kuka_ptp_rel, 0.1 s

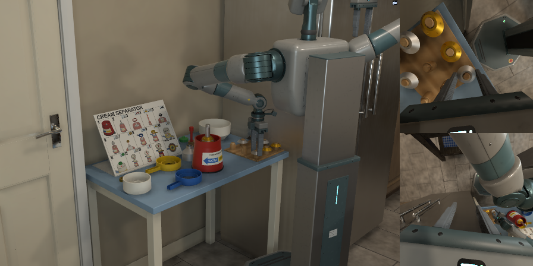R joints 51 135 2 131 154 -108 31, 132 -397 618, 0 0 -100, 0 100 0, 60. L joints 77 10 -119 118 -117 70 16, 371 -7 30, -1 0 -100, -98 18 1, 57. Torso joints 785. Base. Camera -1439 1388 883, 82 -48 -32, -51 -86 0

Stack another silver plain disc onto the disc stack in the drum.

L: PTP_REL {A1 1.36, A2 0.65, A3 0.82, A4 1.58, A5 1.25, A6 0.59, A7 0.16}
L: GRIP(52.7)
